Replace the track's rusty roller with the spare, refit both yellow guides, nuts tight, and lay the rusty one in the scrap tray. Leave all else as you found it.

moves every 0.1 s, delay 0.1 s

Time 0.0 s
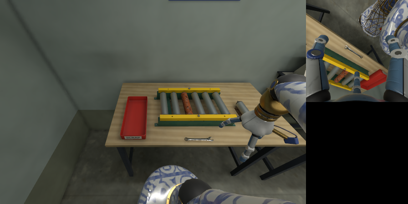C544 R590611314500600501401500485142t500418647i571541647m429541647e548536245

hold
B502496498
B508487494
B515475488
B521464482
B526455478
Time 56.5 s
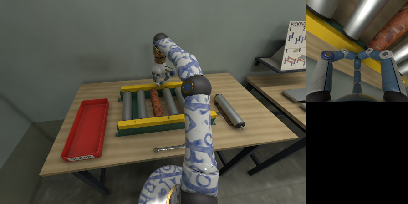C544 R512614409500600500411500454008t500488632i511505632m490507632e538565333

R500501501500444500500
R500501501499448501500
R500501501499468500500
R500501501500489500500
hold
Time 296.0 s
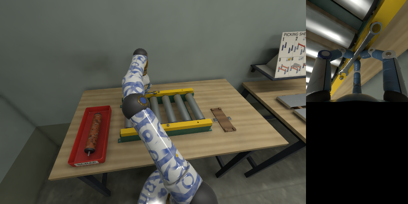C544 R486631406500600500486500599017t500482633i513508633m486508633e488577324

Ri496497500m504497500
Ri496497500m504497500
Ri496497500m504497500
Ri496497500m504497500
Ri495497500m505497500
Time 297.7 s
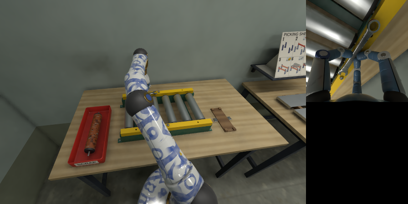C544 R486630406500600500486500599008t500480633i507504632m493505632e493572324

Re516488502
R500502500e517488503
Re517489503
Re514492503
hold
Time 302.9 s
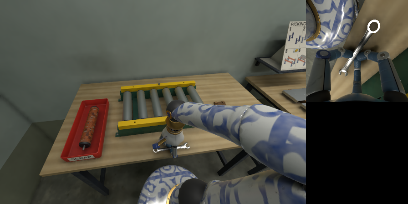C544 R523639319500600499487501599006t500481633i505504632m494505633e555535258

hold
hold
Rt500505497i497497496m504497496
Rt500499498i506503499m494502498
Rt500494500i515508500m485507500
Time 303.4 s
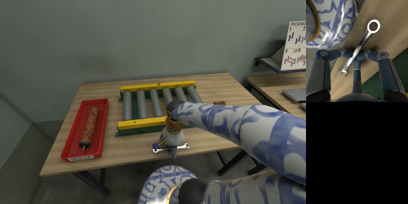C544 R523639319500600499487501599007t500481633i506504632m494505632e555535257

Rt500493501i517508501m483508501
Rt500494501i513507502
Ri506503501m494504501
hold
hold
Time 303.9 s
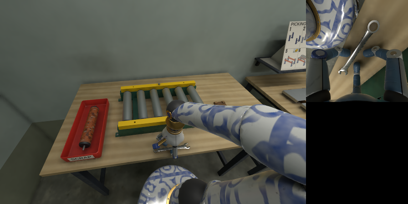C544 R523639319500600499487501599036t500474633i522513633m477513633e555535257

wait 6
R500497500
R500492500
R501487500
R501482500
R500472500
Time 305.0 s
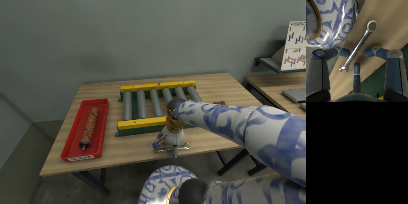C544 R523634319500600499487501599036t500474633i522513633m477513633e558536255

R499463500
R500455500
R500450501e510505493
R500451501e507503497
R500455501
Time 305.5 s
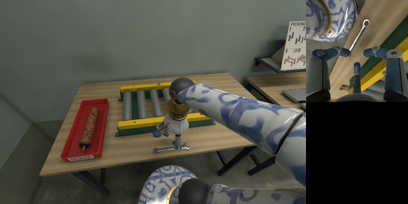C544 R523612319500600500487500599036t500474633i522513633m477513633e564539249

R499464500
R499474500
R500485500
R500494500
hold
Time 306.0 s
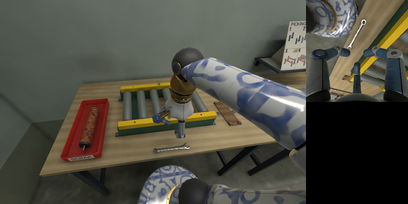C544 R523597319500600500487500599036t500474633i522513633m477513633e563539249

hold
hold
hold
hold
hold
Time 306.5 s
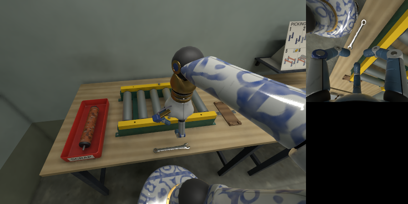C544 R523597319500600499487501599036t500474633i522513633m477513633e563539249

hold
hold
hold
hold
hold
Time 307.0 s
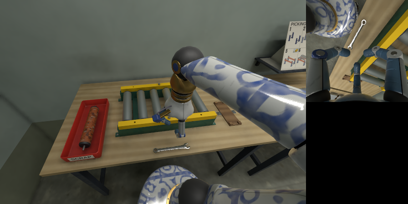C544 R523597319500600499487501599036t500474633i522513633m477513633e563539249

done
